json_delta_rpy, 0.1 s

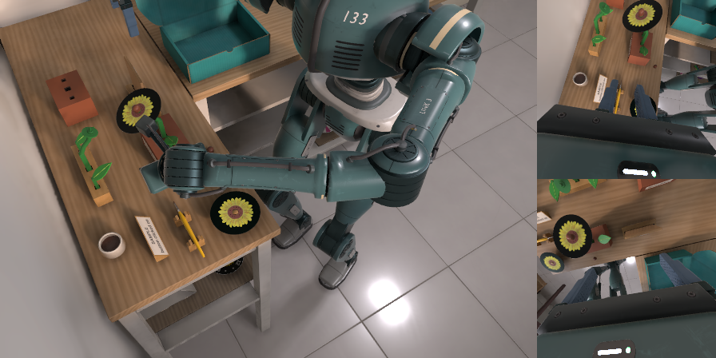R 337 -406 1129, 0 0 -100, -29 -96 0, 110. L 514 -45 1067, -18 -63 -76, -96 27 0, 30. Base. Camera 747 438 1755, -41 -39 -82, -69 72 0

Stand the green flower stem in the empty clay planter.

{"right": {"position": {"x": 1.3, "y": -7.5, "z": -1.9}, "rotation": {"roll": 0.9, "pitch": -0.6, "yaw": -1.3}}}
